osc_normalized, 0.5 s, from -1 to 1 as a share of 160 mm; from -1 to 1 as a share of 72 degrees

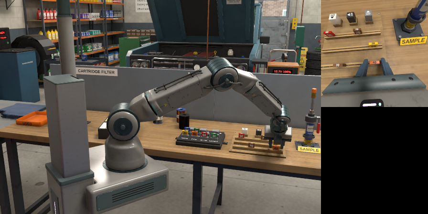R 760 -128 37, 46 37 -81, 63 -78 0, 38. Base. Camera -470 -1030 615, 54 80 -27, 83 -56 0

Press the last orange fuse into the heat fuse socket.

[-0.004, 0.003, -0.013, 0.001, 0.007, 0.000, 1.00, 0.000, 0.000, 0.000]
